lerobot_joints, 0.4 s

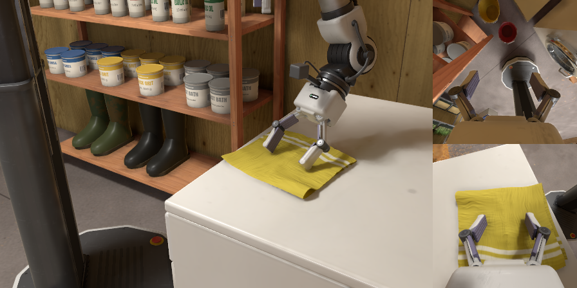R joints 85 13 63 -32 -64 -18, 436 -447 865, -64 -35 -68, -49 87 1, 78. L joints 115 0 95 0 -20 0, 564 248 986, 0 0 -100, 0 -100 0, 96. Torso joints 845. Camera 214 -1146 1252, 12 89 -44, 99 -16 -4
{"right_j1.pos": 85.0, "right_j2.pos": 13.1, "right_j3.pos": 63.2, "right_j4.pos": -31.6, "right_j5.pos": -63.7, "right_j6.pos": -17.8, "right_grip.pos": 81, "left_j1.pos": 115.2, "left_j2.pos": -0.1, "left_j3.pos": 95.1, "left_j4.pos": 0.0, "left_j5.pos": -20.0, "left_j6.pos": 0.1, "left_grip.pos": 100, "t1.pos": 845.0}

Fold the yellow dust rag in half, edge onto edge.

{"right_j1.pos": 80.3, "right_j2.pos": 17.3, "right_j3.pos": 50.2, "right_j4.pos": -18.3, "right_j5.pos": -73.7, "right_j6.pos": -16.8, "right_grip.pos": 81, "left_j1.pos": 115.3, "left_j2.pos": -0.2, "left_j3.pos": 95.0, "left_j4.pos": 0.0, "left_j5.pos": -20.2, "left_j6.pos": 0.2, "left_grip.pos": 100, "t1.pos": 844.6}
